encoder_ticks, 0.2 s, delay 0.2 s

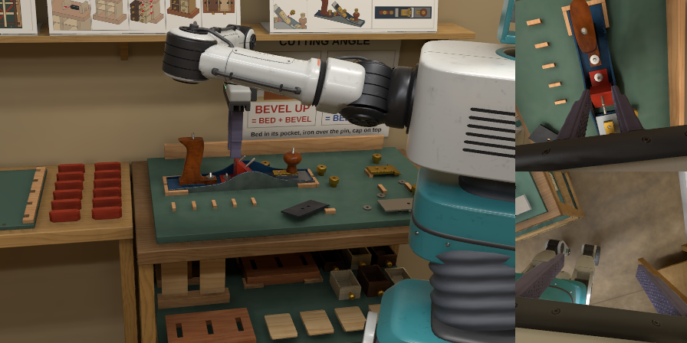R joints 122 54 -80 129 -51 105 -98, 269 -200 302, 0 0 -100, 0 -100 0, 128. L joints 52 103 -59 105 96 -81 118, 315 554 110, 2 2 -100, 91 41 2, 37. Torso joints 360. Base. Camera -977 162 682, 88 23 -42, 27 -96 4
3441,2668,1143,3519,1469,3239,932,128,2642,3226,1379,3240,3135,1122,3386,37,360,0,0,2048

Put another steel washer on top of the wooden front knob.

3441,2668,1143,3519,1469,3239,932,128,2658,3093,1471,3317,3085,1010,3347,37,360,0,0,2048
